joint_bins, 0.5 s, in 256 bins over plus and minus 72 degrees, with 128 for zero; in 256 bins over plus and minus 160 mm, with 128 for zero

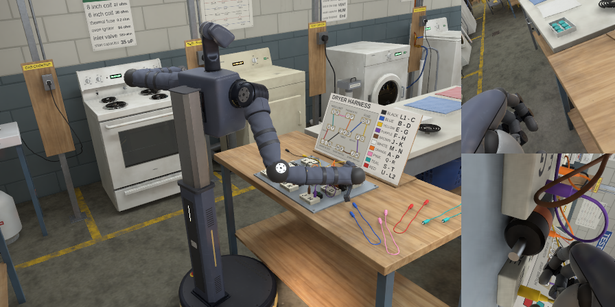R joints -20 35 35 78 111 -73 -163, 408 -509 42, 89 -2 -46, 4 100 4, 14, tips 17 27 107, 17 67 108, 6 43 73, -10 40 63, -21 39 57. L joints 79 121 -84 123 119 -51 -12, 319 432 271, -6 -33 -94, -99 17 0, 13, tips 17 -27 106, 18 -67 108, 6 -44 74, -10 -40 66, -21 -39 60. Torso joints 817. Base. Camera -1026 -1407 865, 58 72 -38, 75 -65 -8

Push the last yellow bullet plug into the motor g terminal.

112 127 137 158 123 140 156 38 128 128 128 128 128 128 128 129 129 128 128 130 128 128 129 128 128 128 128 128 128 128 36 128 128 128 128 128 128 128 128 128 128 128 128 128 128 128 128 128 128 128
